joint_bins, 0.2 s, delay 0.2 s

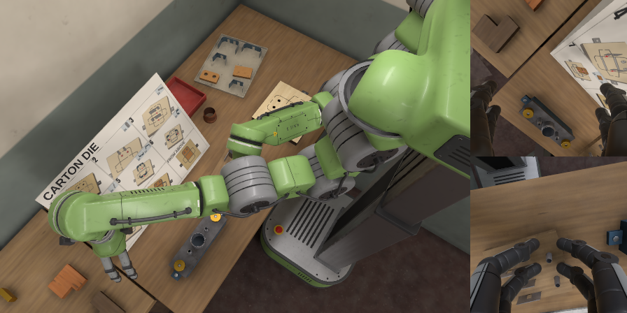R joints -66 7 53 46 131 133 114, 282 248 50, 0 0 -100, 14 99 0, 21, tips 18 -18 147, 18 18 147, -18 18 147, -18 -18 146. L joints 50 10 79 20 125 142 -150, 402 581 164, 0 0 -100, 71 -71 0, 126, tips 18 74 147, 18 -74 147, -18 -74 147, -18 74 147. Torso joints 793. Base. Camera 95 561 979, 25 -35 -90, -82 -57 0

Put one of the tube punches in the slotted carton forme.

128 130 121 129 133 121 131 42 128 128 128 128 128 128 128 128 128 128 128 128 128 128 128 128 128 128 128 255 128 128 128 128 128 128 128 128 128 128 128 128 128 128 128 128
